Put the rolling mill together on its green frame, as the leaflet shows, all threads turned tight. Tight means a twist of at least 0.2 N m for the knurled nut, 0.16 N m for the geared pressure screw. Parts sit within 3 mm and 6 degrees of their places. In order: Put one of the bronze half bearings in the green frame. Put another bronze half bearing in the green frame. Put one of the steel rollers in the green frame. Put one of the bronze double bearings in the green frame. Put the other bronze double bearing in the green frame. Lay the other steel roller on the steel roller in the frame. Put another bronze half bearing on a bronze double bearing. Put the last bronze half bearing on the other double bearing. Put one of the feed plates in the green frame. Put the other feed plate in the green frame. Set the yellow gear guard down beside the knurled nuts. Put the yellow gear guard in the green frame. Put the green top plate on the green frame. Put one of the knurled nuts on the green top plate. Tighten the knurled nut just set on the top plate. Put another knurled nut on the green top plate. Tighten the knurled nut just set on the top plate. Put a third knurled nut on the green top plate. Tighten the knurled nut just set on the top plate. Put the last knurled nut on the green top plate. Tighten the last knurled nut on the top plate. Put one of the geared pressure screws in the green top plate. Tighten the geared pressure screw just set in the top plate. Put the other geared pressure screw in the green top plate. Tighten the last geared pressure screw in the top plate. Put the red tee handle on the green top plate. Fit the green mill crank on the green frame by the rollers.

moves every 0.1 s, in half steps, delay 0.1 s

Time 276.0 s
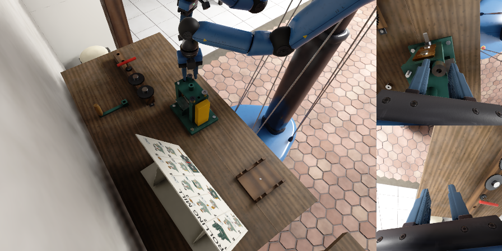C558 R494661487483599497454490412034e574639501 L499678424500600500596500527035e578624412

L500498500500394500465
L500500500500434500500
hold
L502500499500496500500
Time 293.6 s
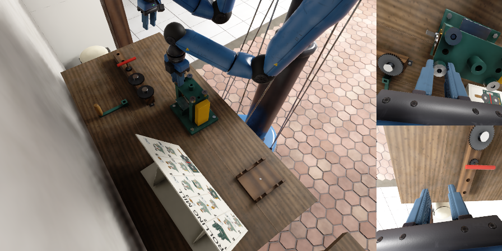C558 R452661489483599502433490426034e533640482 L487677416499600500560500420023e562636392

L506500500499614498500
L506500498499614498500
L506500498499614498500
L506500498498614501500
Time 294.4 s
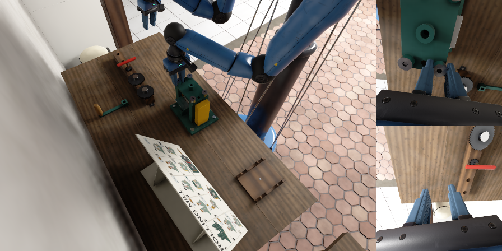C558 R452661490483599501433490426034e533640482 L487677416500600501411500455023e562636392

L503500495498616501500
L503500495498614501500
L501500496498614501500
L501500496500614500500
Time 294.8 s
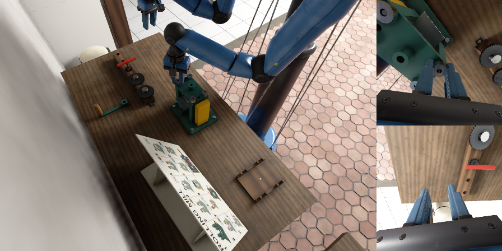C558 R452661490483599501433490426034e533640482 L487677416500600500408500540023e562636392

L501500496500614500500
L501500498498606501512
L499500498500566500500
L499500498500524500500
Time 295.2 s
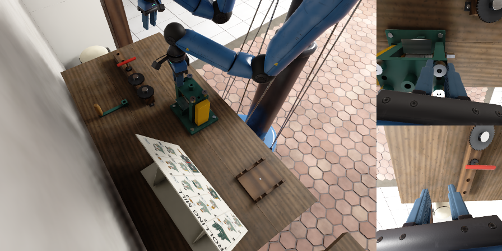C558 R452661489483599502433490426034e533640482 L487677416500600500469500595023e562636392

hold
hold
hold
L500500500500490500500
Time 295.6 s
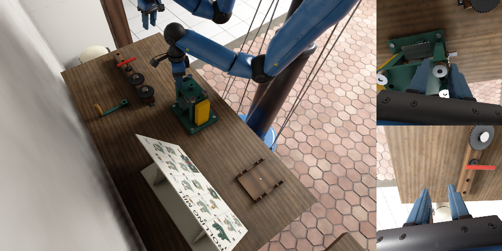C558 R452661489483599502433490426034e533640482 L487677416500600500479500598035e562636392

L502500499500450500500
L502500499500408500500
L500500500500390500500
L500498500500386500500
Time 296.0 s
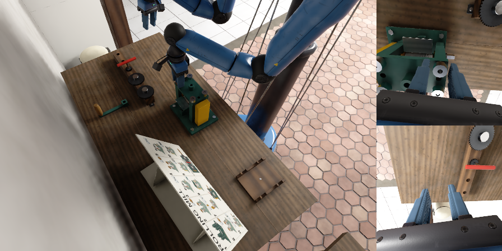C558 R452661489483599502433490426034e533640482 L487677416500600500446500584035e562636392

L500498500500386500500
L502500499500386500500
L502500499500386500500
L500500500500386500500
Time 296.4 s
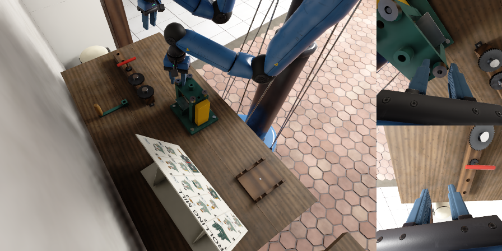C558 R452661489483599502433490426034e533640482 L487677416500600500401500513035e562636392

L500500500500386500500
L500498500500386500500
L501498502500386500500
L501500502500386500500
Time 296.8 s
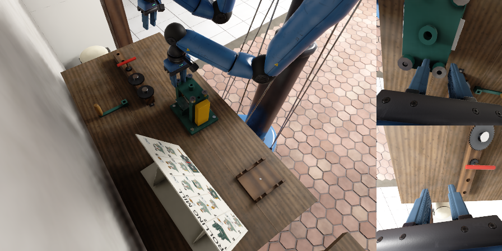C558 R452661489483599502433490426034e533640482 L487677416500600500427500432035e562636392

L502500499502386499500
L500500500502386499500
L500500500500386500500
L500498500500386500500
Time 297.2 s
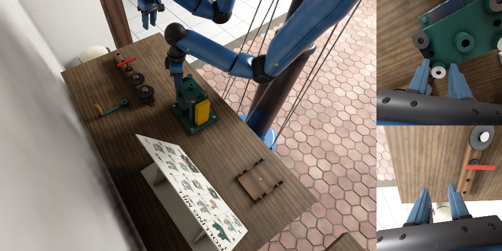C558 R452661489483599502433490426034e533640482 L487677416500600500504500400035e562636392

L500498500500384500500
L500500500500384500500
L501500502500386500500
L501500502500386500500
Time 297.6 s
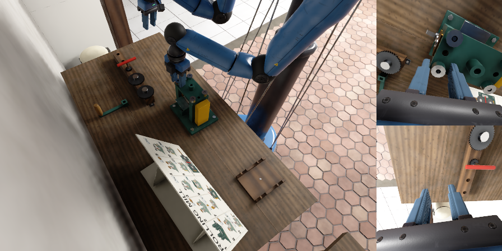C558 R452661489483599502433490426034e533640482 L487677416500600500580500440035e562636392

L500500500500386500500
L500500500500386500500
L500498500500386500500
L500498500500394500465
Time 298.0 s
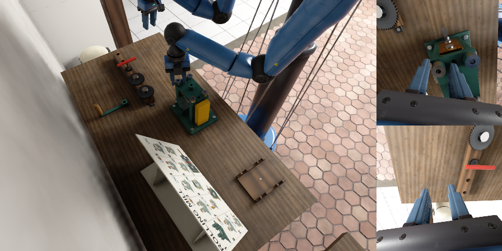C558 R452661489483599502433490426034e533640482 L487677416500600500598500522035e562636392

L499500498501434502500
L500500500501476502500
hold
hold
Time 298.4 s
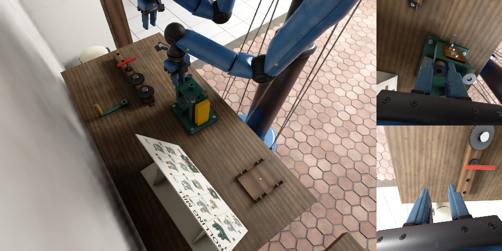C558 R452661489483599502433490426034e533640482 L487677416499600500574501567024e562636392

hold
L501498502500510500500
L501500502500550500500
L502500501500592500500
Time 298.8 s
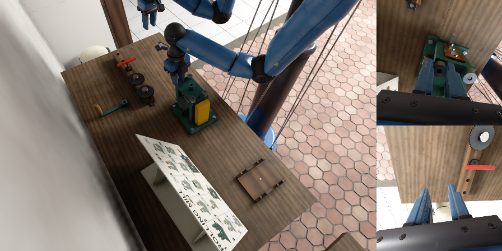C558 R452661489483599502433490426034e533640482 L487677416500600500579501561023e562636392

L502500501500612500500
L502500501500616500500
L502500501500616500500
L502500501500616500500
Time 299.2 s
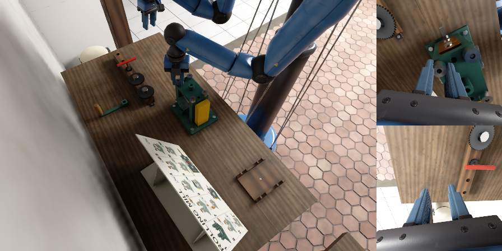C558 R452661489483599502433490426034e533640482 L487677416500600500599500484023e562636392

L504500501500616500500
L504500501500616500500
L504500501500616500500
L506500500500616500500
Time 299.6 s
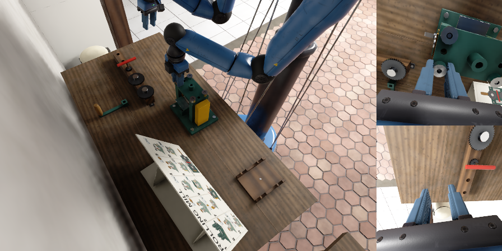C558 R452661489483599502433490426034e533640482 L487677416500600500551500414023e562636392

L506500500500616500500
L506500498500616500500
L506500498499616498500
L506500498498616501500
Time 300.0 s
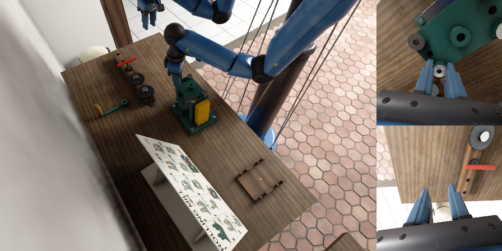C558 R452661489483599502433490426034e533640482 L487677416499600501467500406023e562636392

L505500496498616501500
L505500496498616499500
L503500497498616499500
L503500497498618501500
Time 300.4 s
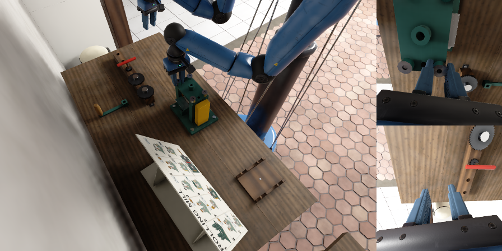C558 R452661490483599501433490426034e533640482 L487678416500600500407500464023e562636392

L503500497500616500500
L503500495498616501500
L501500496498616501500
L501500496500614500500
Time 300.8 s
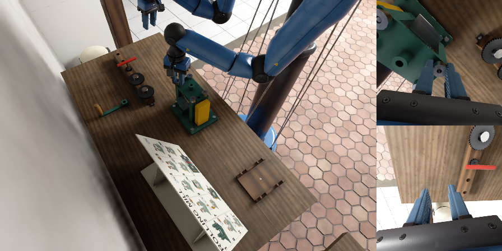C558 R452661489483599501433490426034e533640482 L487678416500600500413500549023e562636392

L501500498500614500500
L501500498498608501512
L501500498500568500500
L499500498500524500500
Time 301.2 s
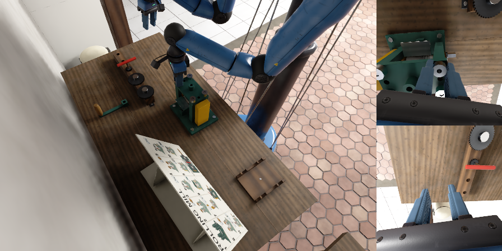C558 R452661489483599502433490426034e533640482 L487678416500600500475500597023e562636392

hold
hold
hold
hold
hold
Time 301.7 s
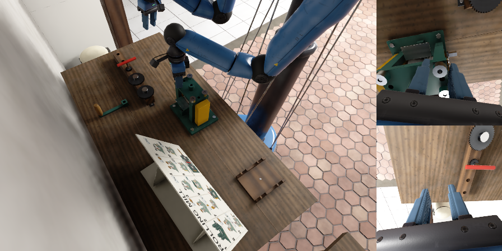C558 R452661489483599502433490426034e533640482 L487678416500600500479500598035e562636392

L502498499500452500500
L502498499500402500500
L502500499500386500500
L500500500500386500500
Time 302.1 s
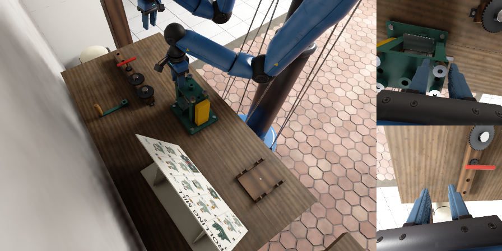C558 R452661489483599502433490426034e533640482 L487678416500600500437500578035e562636392

L500500500500386500500
L500500500500386500500
L500500500500386500500
L502498499500386500500
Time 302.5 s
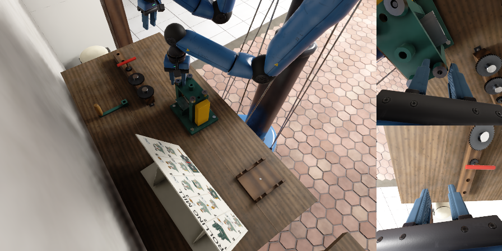C558 R452661489483599502433490426034e533640482 L487678416500600500400500502035e562636392

L502498499500384500500
L500500500500386500500
L501500502500386500500
L501500502502386499500
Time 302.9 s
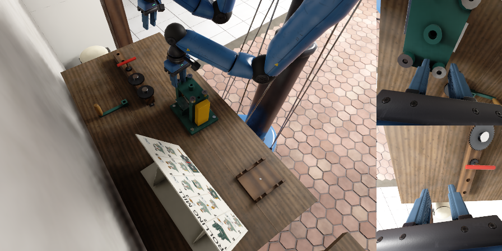C558 R452661489483599502433490426034e533640482 L487678416500600500434499425035e562636392

L500500500502386499500
L500500500500386500500
L500498500500386500500
L500498500500386500500
